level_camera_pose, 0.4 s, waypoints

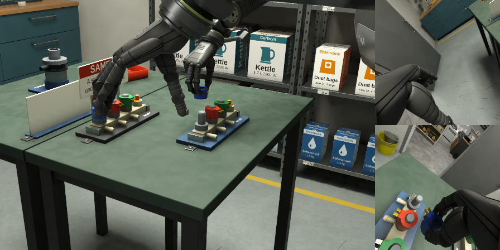R 41 329 1069, 0 100 0, -66 1 -75, 27, tips 12 17 104, 20 57 105, 6 58 105, -8 36 47, -18 35 42. L -53 186 522, 0 100 0, 100 0 -8, 81, tips 13 10 103, 18 -89 104, 3 -90 105, -11 -90 102, -24 -88 86. Base. Camera 447, 1 37 93, 100 -2 0
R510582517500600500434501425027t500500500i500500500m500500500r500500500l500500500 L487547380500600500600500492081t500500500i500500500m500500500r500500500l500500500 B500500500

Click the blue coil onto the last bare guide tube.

R510581504500600500466500406012t501516496i499494499m500491497r499500500
